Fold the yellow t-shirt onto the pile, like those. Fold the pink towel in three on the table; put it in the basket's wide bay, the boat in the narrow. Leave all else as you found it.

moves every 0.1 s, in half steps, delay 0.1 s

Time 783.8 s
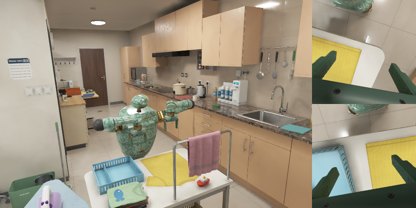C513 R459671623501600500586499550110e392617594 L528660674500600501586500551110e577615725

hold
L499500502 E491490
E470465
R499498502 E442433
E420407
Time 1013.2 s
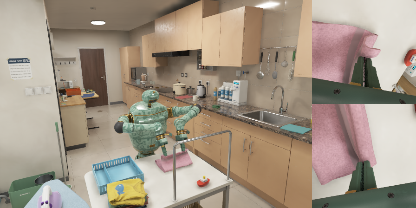C513 R511684599525590464538457418003e426628610 L547685616512590459541458419004e586618692

R482524529479500493500 L487522529482500486500
R482526531479500493500 L486526531481500485500
R482526529477502492500 L486528531481498485500
R484528526477504492500e520498501 L485530528481496485500
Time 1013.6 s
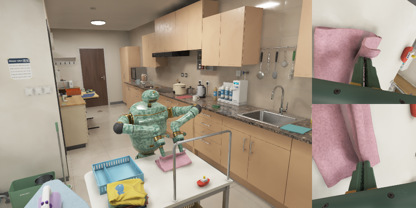C513 R508690605529582451536443426003e424629610 L544691622520582447536443426004e587618692

R487530525479504493500e529484504 L488530523482496486500
R492528525480502494500e557440516 L491530522484496487500
R495524522484502496500e584408533 L493524519486496488500
R491520513488504498500e587410541 L493522517489498490500
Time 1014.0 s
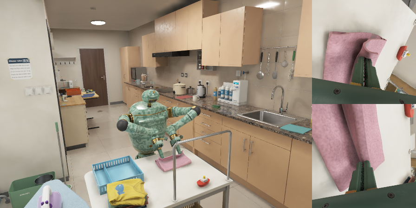C513 R506696610533572438531430436003e431624611 L542697627529572437532431435004e584622688

R489510503491504500500e558442532 L497512510494498495500
Re520478513
L498496499498500499500
hold
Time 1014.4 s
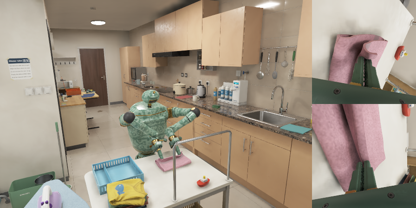C513 R505698611532568434530427439003e443611617 L541699629532568434530427439004e582624685

hold
hold
L501498503
hold
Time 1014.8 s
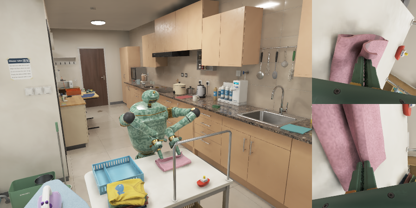C513 R505698611532568434530427439003e443612617 L541699629532568434530427439004e582625685

hold
R499502502e505496503 L502500505
R500504504e512494506 L503502508
R498504508 L502504510
R495504509500500500510 L500504509503500499509
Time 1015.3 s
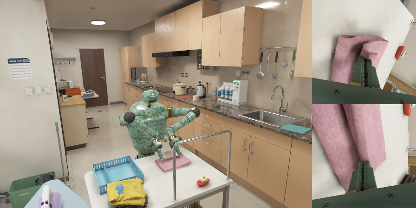C513 R505699611532568434530427439003e444611618 L541699629532568434530427439004e582625686

R496502507502500501500 L499502511
R498498508504500502503 L497498510502500501507
R497496510 L495496509504500502500
R495496509504500502500 L494496508504500502503
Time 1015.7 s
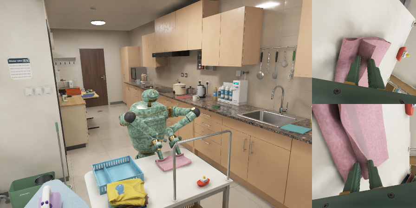C513 R504699613531569435530428438016e445611618 L541700631532569435530428438016e583625686

R494496511505500503500 L494496511504500502500
R493496514505500503504 L494496512505500503500
R491494518505500503500 L491496518507500504500
R489494521507500504500 L488494523507500504500
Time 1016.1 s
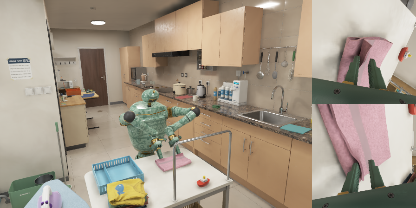C513 R503699615530572437532430435020e444610618 L540699633531572437531430435019e583623686

R488494523509500505500 L487492525509500505500
R489492526509500505505 L488492523509500505507
R490490524510500503500 L489492521509500505500
R490490520512500504508 L489492521511500506507
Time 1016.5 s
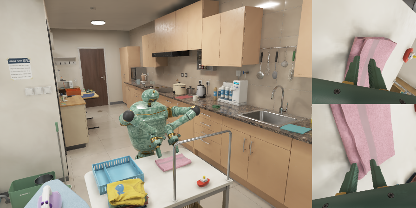C513 R501697620528576442534435431025e442609618 L537698638528576442533435431026e583621687

R489490517513500505500 L489490517513500509500
R490488515515498506507 L492486516513502509507
R491486513518498505500 L493486514513502509500
R492486511518498505500 L491486513513502509500
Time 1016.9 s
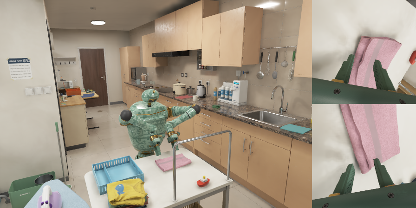C513 R499695624526582450536443426040e437607617 L536696642524582449536443426040e584618690

R495490506 L495490506510502507500
R498494504 L496494503
hold
hold
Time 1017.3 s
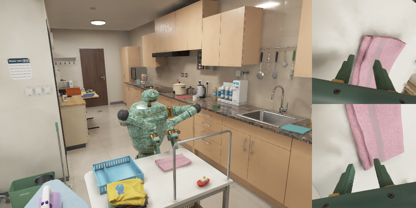C513 R498693625525587456538450422040e432606617 L534694643519587454538451422040e586616692

hold
hold
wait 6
R500500500502500501510 L500500500500500500510
R502502496 L503500495502500501500
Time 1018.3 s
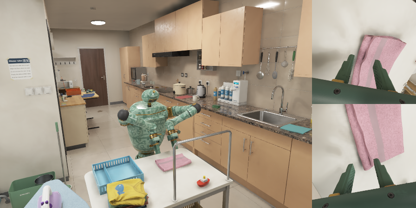C513 R498693625525587456538450422040e433606617 L534694643519587454538451422040e586616692

R505504491504500502500 L506502489504500502500
R507506483507500504500 L508506484505498503500
R509508478512500504500 L510510480509498505500
R509512478513500505500 L511514479510500507500
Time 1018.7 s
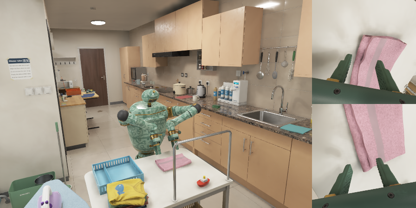C513 R499694623523588459538453420050e432607616 L535695641518588457539453421050e586617692

R507518481512500506500 L510518480511500508500
R507520486511500506500 L507520486511500506500
R506522489509500505500 L506524489507500504500
R502524492507500504500 L504524493505500503500
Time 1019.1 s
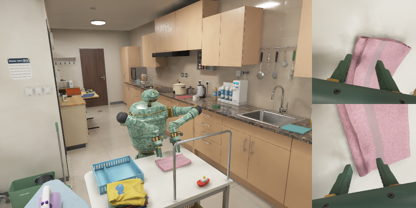C513 R501698619519593468540462417050e431611615 L538699637514592464541462417050e587621692

R503524495505500503500 L503524495505500503500
R501520498504500502500 L501518498505500503500
R500512500502500501500 L500512500
R499506502 L500506500
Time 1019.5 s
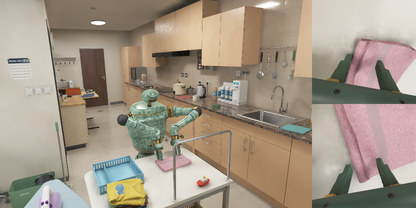C513 R501703617517594472541467415050e432615614 L538704636512594469542466416050e587625691

hold
hold
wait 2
R500500500502500501500 L499500502502500501500
R500502500504500502500 L500502500504500502500
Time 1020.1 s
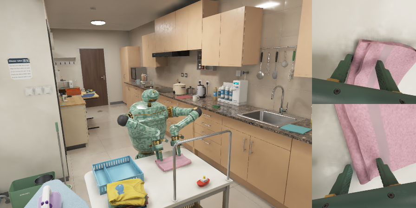C513 R501704617517594472541467415050e432616613 L538705636512594469542467416050e587626690

R501506498508500502500 L499506497507500504500
R502506496510500503500 L498508499509500505500
R502506496507500504500 L500508500509500505500
R501504498504500502500 L500506500
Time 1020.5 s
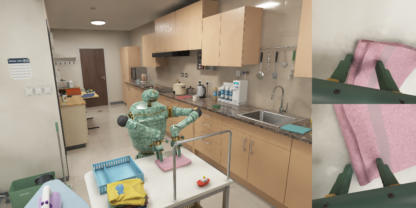C513 R502705617515596477542473413050e432617613 L538706635509596473543472414050e587627690

hold
hold
R500502500500500500494 L500504500500500500494
R499502502 L499504502
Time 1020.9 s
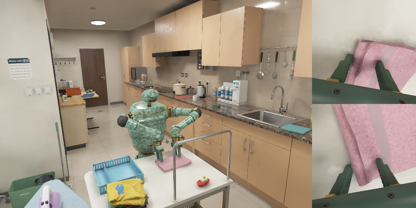C513 R502705617514597479542475413050e432617613 L538707635508597476543475413050e587627690

R500502504500500500494 L498504504498500499490
R499504506 L497504505
R496502507500500500495 L497504505500500500495
R495504509 L496504507
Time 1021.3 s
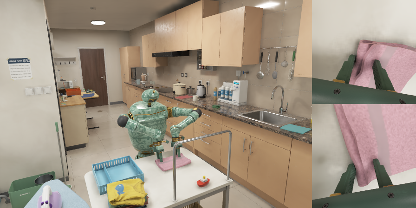C513 R502706617514597479542475413038e432617613 L538707635509597475543474413038e587627690

R496504507500500500495 L498504508500500500495
R496504507 L497506510
R496504507500500500494 L498506508502500501494
R495504509 L495506509
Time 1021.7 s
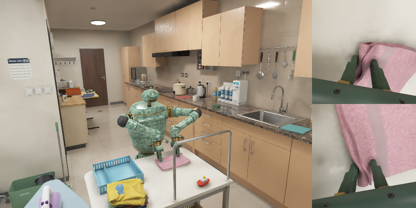C513 R501706618514597478542474413028e432617613 L538707636509596475543474414028e587627690

R496504507502500501494 L496504507502500501494
R496506507 L495506509
R496506507502500501493 L498506508500500500494
R495506509 L498506508
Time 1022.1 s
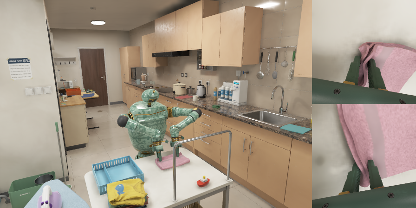C513 R501706619515596478542474413018e432617613 L537707637508596475543474413018e587627690

R494506508502500501493 L497508510502500501493
R494506508502500501493 L497508510504500502493
R494508508502500501495 L497508510504500502495
R495508506501500503495 L498508508502500501495
